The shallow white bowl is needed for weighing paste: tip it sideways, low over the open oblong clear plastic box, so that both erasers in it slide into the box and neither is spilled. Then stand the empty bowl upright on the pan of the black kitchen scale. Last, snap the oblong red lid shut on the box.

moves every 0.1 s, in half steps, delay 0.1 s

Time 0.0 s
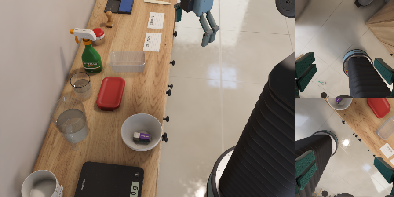C553 R531652426500600500438500578120e559592480 L566697266500600500438500578120e613650302

hold
R497500499500498500500
R492504496496492501500
R482512491493482504500
R470520487490468508500
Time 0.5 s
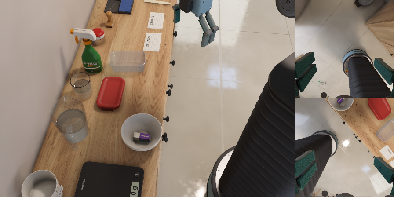C553 R530652426499600498434501575120e558593480 L566697265500600500438500578120e613650302

R460528482489456510500
R450536477486446515500
R442544473484438522500
R435552470484430529500
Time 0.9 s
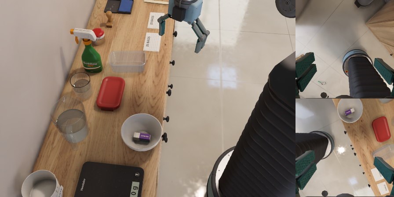C553 R520659422494599487412500547120e555601481 L566697266500600500438500578120e613650302

R432558468486424534500
R430564469490422539500e488608502
R433572470494422544500e491610492
R437580471500422549500e498610488
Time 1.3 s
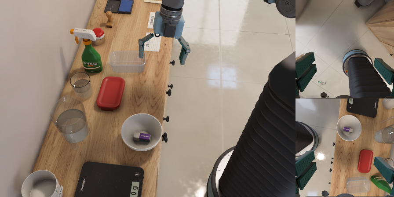C553 R506673416482594471402479492120e550622482 L566697266500600500438500578120e613650302

R446584472505424551500
R454586476511428551500
R464588481517434549500
R475588483519440549500
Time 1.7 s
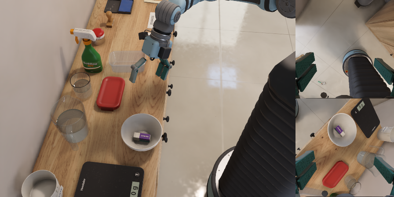C553 R495692410470587461435452441120e551646478 L566697266500600500438500578120e613650302

R487584487521446543500
R494578489524450538500
R501568489522458535500
R506556492520466527500
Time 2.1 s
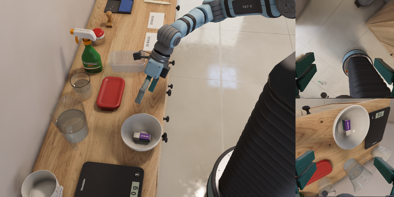C553 R492710407461583460481450416120e557664472 L566697266500600500438500578120e613650302

R506546494518472521500
R505532496513480514500
R506518498507490508500
hold
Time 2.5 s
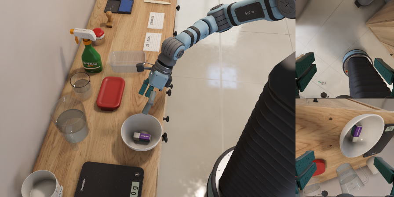C553 R493719406457582461505459409120e563672468 L566697266500600500438500578120e613650302

R500502500
hold
hold
R499510496500500500460
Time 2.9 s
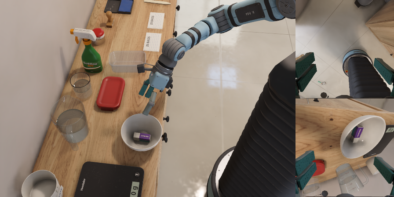C553 R493719406456581461505459409120e563673468 L566697266500600500438500578120e613650302

R495526491500500500460
R489546487500500500460
R485560482500500500460
R488556483500500500460
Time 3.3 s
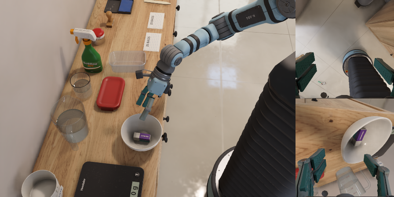C553 R491727404457581461505459409075e564677463 L566697266500600500438500578120e613650302

R494542487501502502477
R495530491
R498518494
R499506498
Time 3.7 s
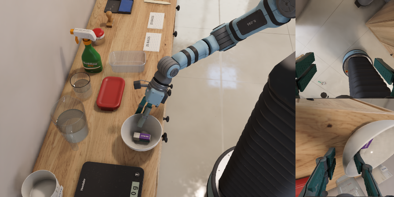C553 R489736401457581461505459409042e566683454 L566697266500600500438500578120e613650302

hold
hold
R500500500500500500460
R500500500500500500460
R500500500500500500460
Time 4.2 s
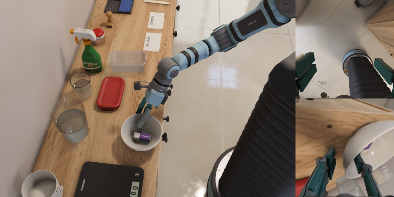C553 R489736401456581461505459409039e566683454 L566697266500600500438500578120e613650302

R500500500500500500467
hold
hold
R500498500500500500500
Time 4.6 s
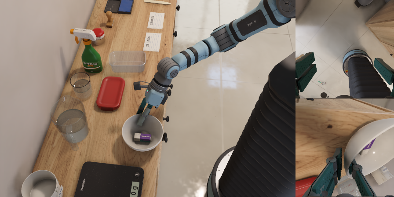C553 R489736401457581461505459409012e566683453 L566697266500600500438500578120e613650302

hold
hold
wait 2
R502496499
hold
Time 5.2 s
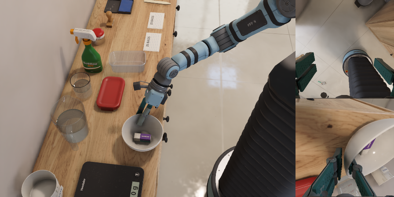C553 R489736401457582462505460409012e565683453 L566697266500600500438500578120e613650302

hold
hold
R501488502
R501474502
R502456499
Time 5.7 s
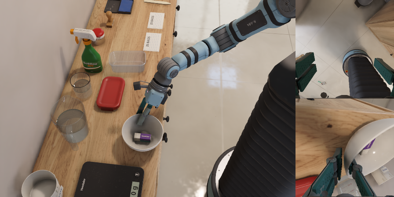C553 R489735401457582462505460408012e565683454 L566697266500600500438500578120e613650302

R503436501498502501500
R502424512496508499500
R504424524496518499500
R507442540495532498500
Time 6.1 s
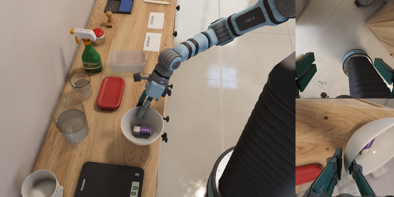C553 R489723402455581463502460409012e563678460 L566697266500600500438500578120e613650302

R509464552493544498500
R511480556493548498500
R510486554493548498500
R509492550493548498500
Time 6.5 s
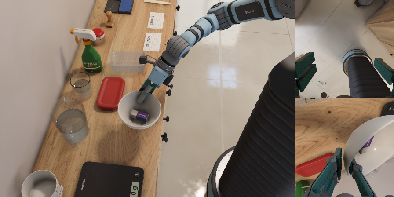C553 R491714412446580475475456414012e563671471 L566697266500600500438500578120e613650302

R508494548495546498500
R505496545495546498500
R504496541493546498500
R504498541493546498500
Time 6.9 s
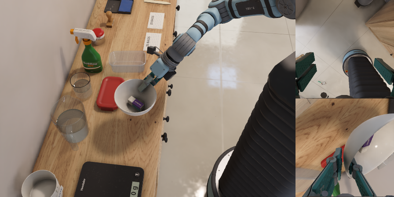C553 R492713423441581492446454430012e564668474 L566697266500600500438500578120e613650302

R503498539496544499500
R500498538496544499500
R498496537494546500500
R495496535494546500500
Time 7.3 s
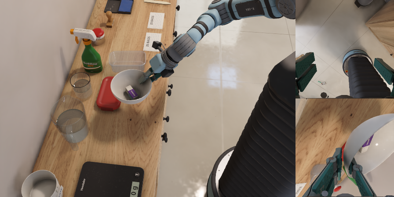C553 R493713431443582508425452454012e564669473 L566697266500600500438500578120e613650302

R495498534494546500500
R493498534496546499500
R490496533496544501500
R488494532494544502500
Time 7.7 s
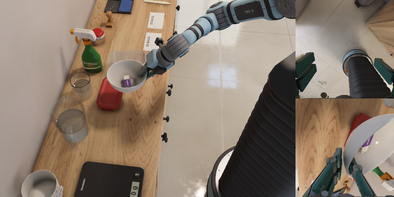C553 R491713439450583524413453484012e562671468 L566697266500600500438500578120e613650302

R486494532494544502500
R483494531496544501500
R481494532496544501500
R478494533497546503500
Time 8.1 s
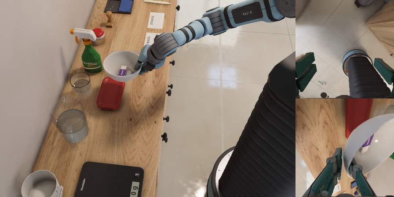C553 R488713446462585536413454516012e557672462 L566697266500600500438500578120e613650302

R478492533497542503500
R479492531497538503500
R481492525498532505500
R485494518499524504500
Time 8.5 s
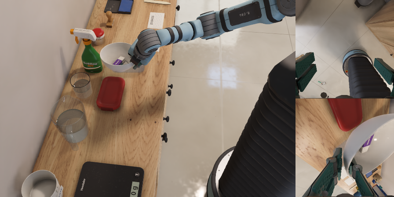C553 R483712454476587544422456545012e550670455 L566697266500600500438500578120e613650302

R491494511501514504500
R498494505501506504500
hold
hold
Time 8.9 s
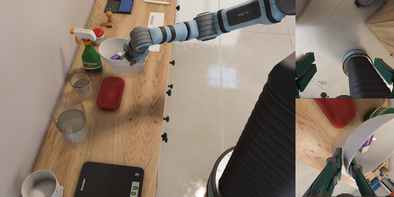C553 R480712457481587546429456555012e547668452 L566697266500600500438500578120e613650302

hold
R500500500496500508500
R498502501491500516500
R497504503483502525500
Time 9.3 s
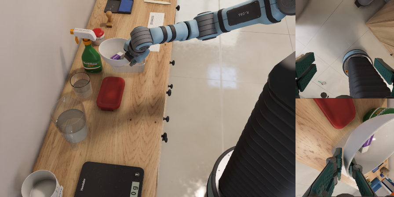C553 R480712456479587544430455556012e548668453 L566697266500600500438500578120e613650302

R496508501474502534500
R496508501469502538500
R496508499466502541500
R492508496466502541500
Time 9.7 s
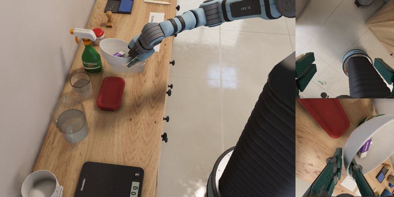C553 R479714457459586530442450564012e555664469 L566697266500600500438500578120e613650302

R493508492465500540500
R492506490464500538500
R495502491466498535500
R498498494469498534500
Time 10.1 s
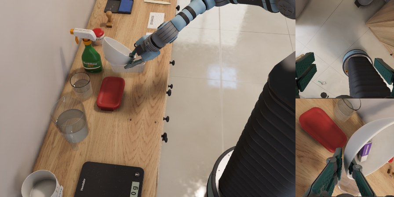C553 R477717456434575508457454578012e561653483 L566697266500600500438500578120e613650302

R501498496472500531500
R501498497476500527500
R500496500476500527500
R502496499478500529500
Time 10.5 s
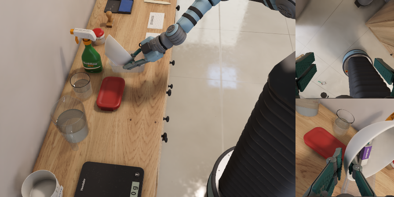C553 R476717455419558493466464587012e566652486 L566697266500600500438500578120e613650302

R503496501478500529500
R506496504477500527500
R509496508479502524500
R512494511479502526500
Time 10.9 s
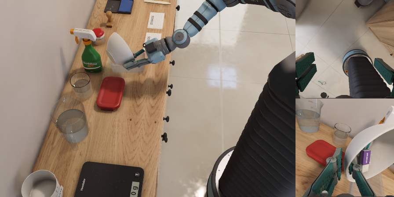C553 R476717455410539484472474592012e572658486 L566697266500600500438500578120e613650302

R512492511477502527500
R511492509479500526500
R511494507483500523500
R510496505484500516500
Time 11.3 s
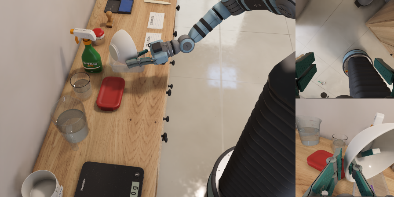C553 R479716457404518479476485596012e578666484 L566697266500600500438500578120e613650302

R507498502491500510500
hold
hold
R503496501501500502500
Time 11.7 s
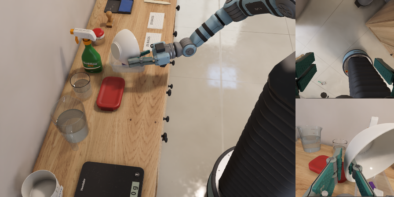C553 R480715458403509478477491597012e580670481 L566697266500600500438500578120e613650302

hold
R500498500
hold
R502498499
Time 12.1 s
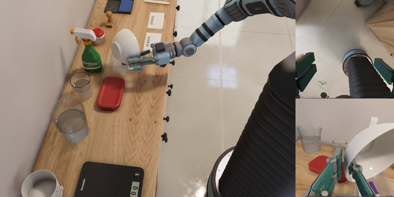C553 R480715458403509478477491597012e580670481 L566697266500600500438500578120e613650302

R502498499503500501500
R499496498507500496500
R497496497513502489500
R492494494524500477500
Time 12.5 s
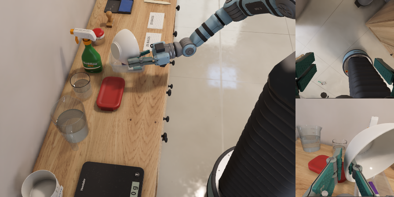C553 R480715458403511478477490597012e579669482 L566697266500600500438500578120e613650302

R491494492533500467500
R493494486538498464500
R493494479539498461500
R492492471539498459500
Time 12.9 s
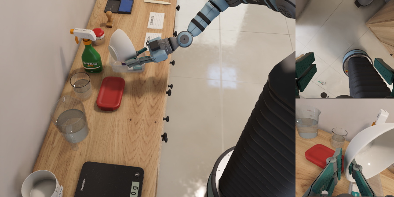C553 R478715457408537485474474593012e572656488 L566697266500600500438500578120e613650302

R494490464539500459500
R497488454541500458500
R501486441540498457500
R503486416540494457500
